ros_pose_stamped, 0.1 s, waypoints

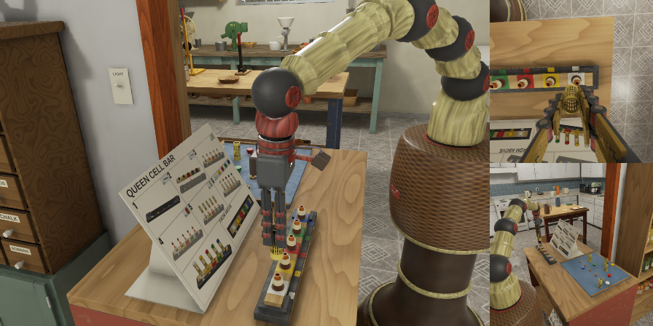R 671 489 166, 0 -1 -100, 36 93 -1, 24. Base. Camera 749 1093 595, -3 -91 -42, -100 5 -4
pose: {position: {x: 0.6713, y: 0.4887, z: 0.1665}, orientation: {x: -0.182, y: -0.983, z: 0.006, w: 0.001}}
gripper: {position: 0.0244}
base: {forward: 0.0000, left: 0.0000, turn_left: 0.000}

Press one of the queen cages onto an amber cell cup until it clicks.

pose: {position: {x: 0.6718, y: 0.5015, z: 0.1491}, orientation: {x: -0.180, y: -0.984, z: 0.003, w: -0.001}}
gripper: {position: 0.0149}
base: {forward: 0.0002, left: -0.0004, turn_left: 0.000}
